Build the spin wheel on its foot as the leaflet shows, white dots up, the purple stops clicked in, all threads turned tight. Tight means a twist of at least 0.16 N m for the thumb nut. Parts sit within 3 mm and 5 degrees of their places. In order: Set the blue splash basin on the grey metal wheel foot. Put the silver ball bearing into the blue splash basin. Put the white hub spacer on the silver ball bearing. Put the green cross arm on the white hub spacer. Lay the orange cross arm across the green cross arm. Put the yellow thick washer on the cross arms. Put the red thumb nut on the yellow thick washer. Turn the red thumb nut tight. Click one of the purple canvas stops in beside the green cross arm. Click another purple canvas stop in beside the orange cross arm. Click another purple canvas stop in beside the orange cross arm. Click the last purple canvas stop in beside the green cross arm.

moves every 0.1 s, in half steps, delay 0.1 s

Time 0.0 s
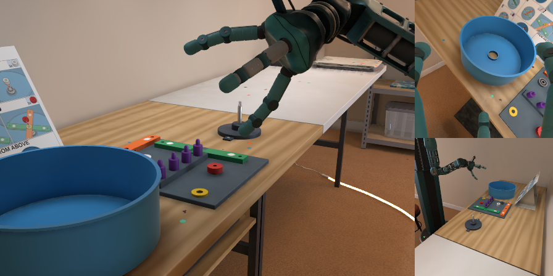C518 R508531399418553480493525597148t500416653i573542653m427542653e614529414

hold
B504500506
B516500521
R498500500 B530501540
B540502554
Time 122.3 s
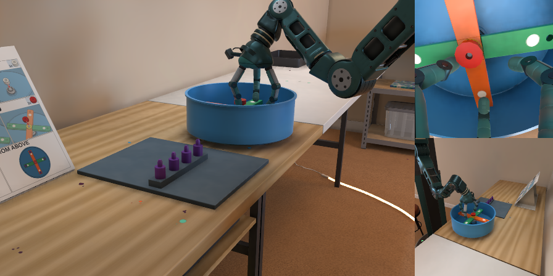C518 R534569542500600500593500536076t500454653i540523653m460523652e587546506

R488498534
R486498544t500502499
R488500548t500506499
R491500539t500509499
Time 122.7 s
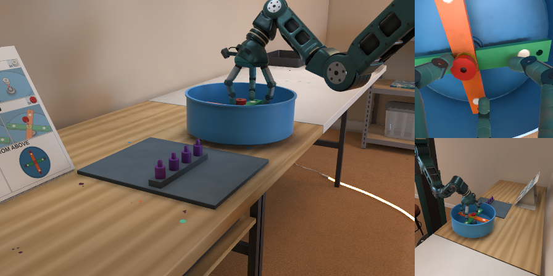C518 R530569548501600500593500536080t500448653i540523653m460523652e585542510

R490500521t500509499
R487500498t500507499
R483498480t500501500
R488498467t500498500
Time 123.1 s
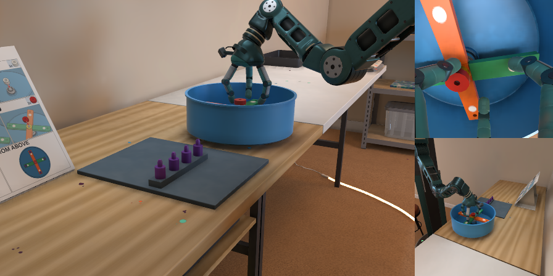C518 R528569549501600500594500535074t500457652i540523653m460523652e583540511

R497500462t500497501
R514502462
R523500467
R529500478
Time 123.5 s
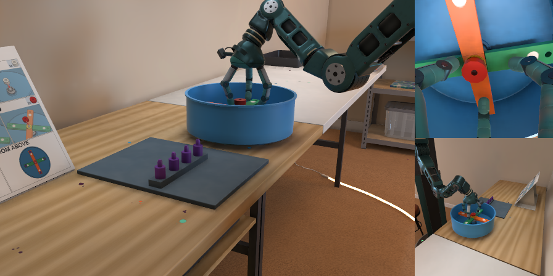C518 R530569542500600500594500535076t500454653i540523653m460523652e585545506

R527500491
R518500505
R507500516
R495500527
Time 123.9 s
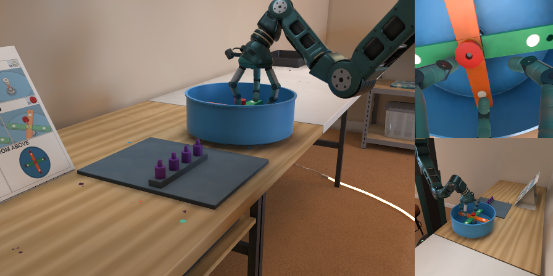C518 R534569542500600500593500535076t500453653i540523653m460523652e587546506

R488500534
R486500544
R488500548t500506499
R491500539t500509499
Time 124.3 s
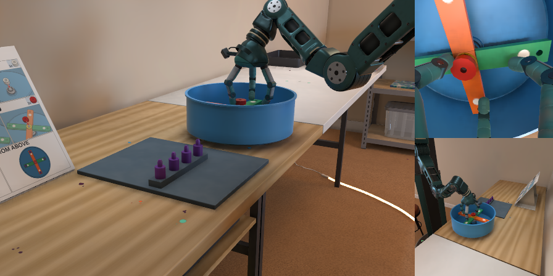C518 R530569548501600500593500536080t500448653i540523653m460523652e585542510

R490500521t500509499
R487498498t500507499
R483498480t500501500
R488500467t500498500
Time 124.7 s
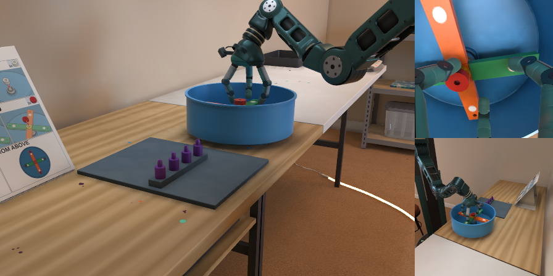C518 R528569549500600500594500535074t500457652i540523653m460523652e583540511

R497502462
R514500462
R523498467
R529500478
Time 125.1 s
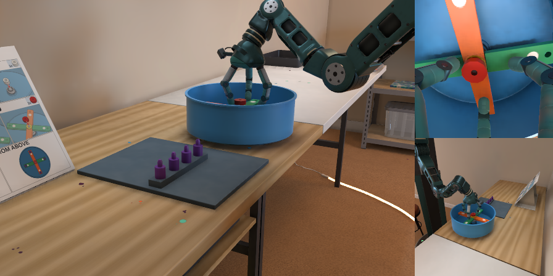C518 R530569542500600500594500535075t500454652i540523653m460523652e585545506

R527500488
R518500505
R507500516
R495500527
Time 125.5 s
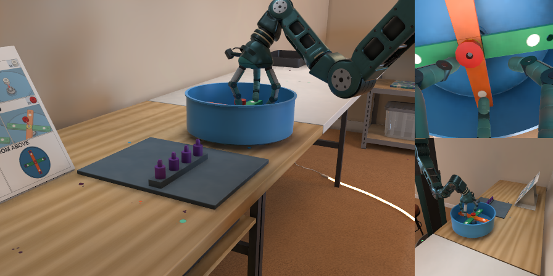C518 R534569542500600500593500535076t500454652i540523653m460523652e587546506

R488500534
R485500545
R488502548t500505500
R491500539t500508500
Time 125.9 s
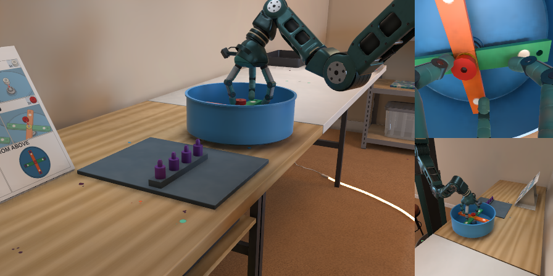C518 R530569548501600500593500536080t500448652i540523653m460523652e585542510

R491500522t500509500
R487498498t500507500
R483498480t500501500
R488500467t500498500
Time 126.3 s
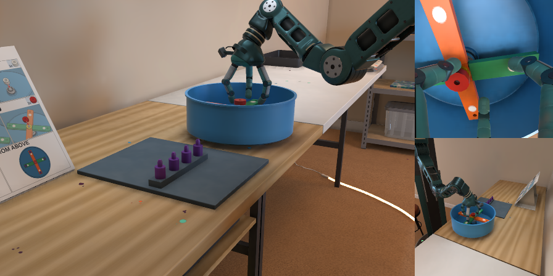C518 R528569549500600500594500535074t500457653i540523653m460523652e583540511

R498502463t500497500
R514500462
R523498467
R527500477
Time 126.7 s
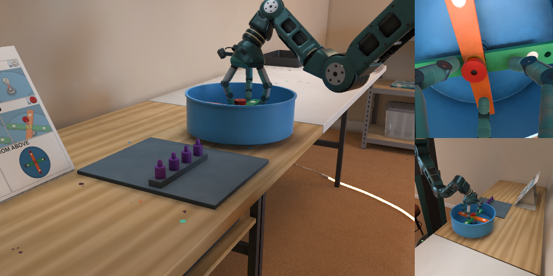C518 R530569542500600500594500535076t500454653i540523653m460523652e585545506

R526500489
R518500505
R508502514
R497500525
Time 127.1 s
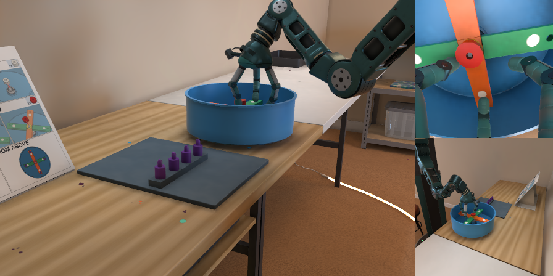C518 R534569542500600500594500535076t500454653i540523653m460523652e587546506

R489500535
R485500545
R488500548t500506499
R491500539t500509499
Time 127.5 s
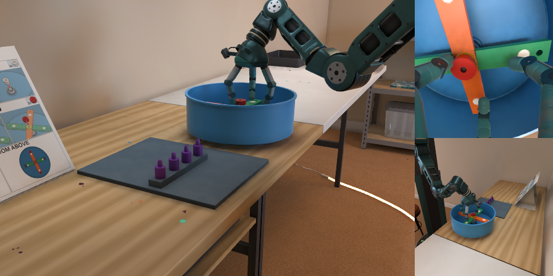C518 R530569548501600500593500536080t500448653i540523653m460523652e585542510

R492500524t500509499
R494498508t500508500
Rt500501500
Rt500498500
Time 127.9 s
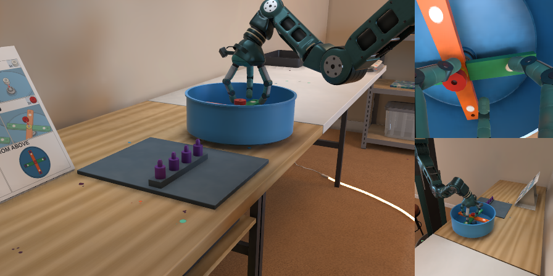C518 R529569551501600500594500535074t500457652i540523653m460523652e584540512

hold
R500500500t500498500
R493500490
R488500479
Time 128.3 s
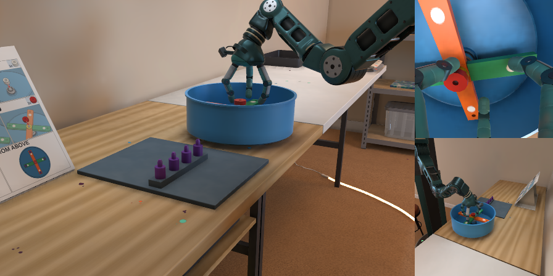C518 R529569551500600500594500535075t500454652i540523653m460523652e583540512

R489500469
R498500460
R512500461
R523500467
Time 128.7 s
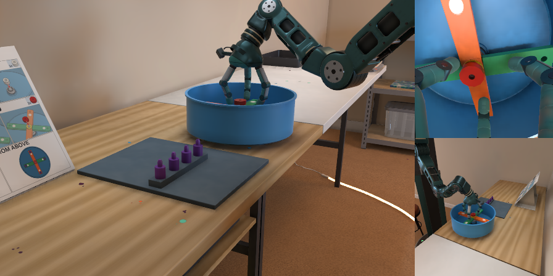C518 R528569543500600500594500535076t500454652i540523653m460523652e584543507

R529500478
R527500491
R518500505
R507502516
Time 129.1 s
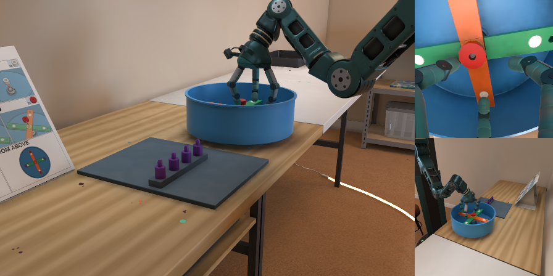C518 R533569541500600500594500535076t500454652i540523653m460523652e587546505

R495500527
R488500534
R485500545
R488500548
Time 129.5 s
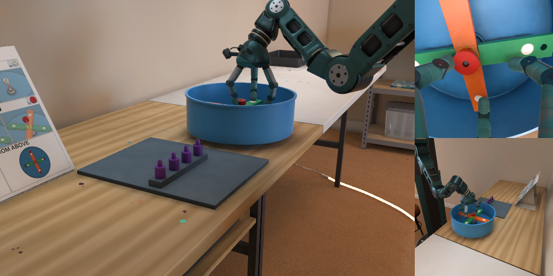C518 R531569546501600499593500537080t500447652i540523653m460523652e585543509

R491500539t500508500
R491500522t500510500
R480498491t500507500
R470498468t500503500
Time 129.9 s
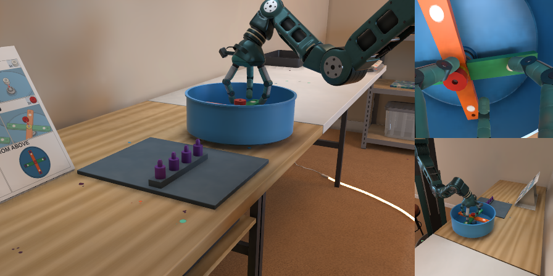C518 R529569550501600499594500535074t500456653i540523653m460523652e583540512

R477500473t500498500
hold
R500500500t500497500
hold
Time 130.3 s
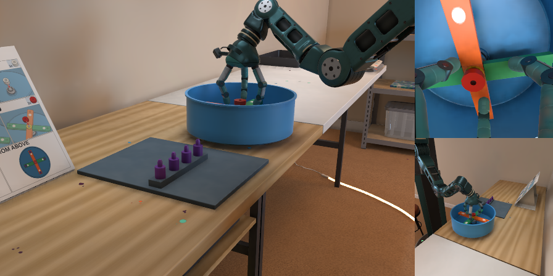C518 R525569547501600500594499535075t500455652i540523653m460523652e582541510

R500500500500498500500t500503500i497498500m502499500
R496500493500492500500t500509500i492496500m507496500
R493500487500488500500t500512500i489494500m510494500
R493500484500484500500t500512500i489494500m510494500
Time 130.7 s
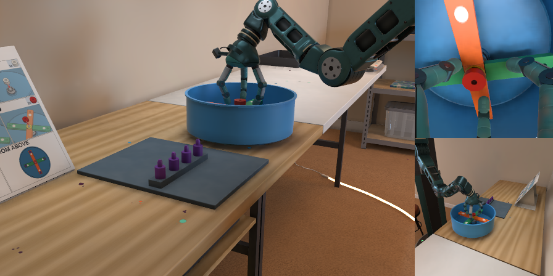C518 R525569545501600500592500540062t500462653i534519653m465520652e581540509

R495502486500482500500t500505500i495497500m509495500
R497500489500478500500t500505500i495497500m504498500
R499500493500474500500t500501500i498499500m501500500
R497500497500470500500t500506498i492496497m505497498
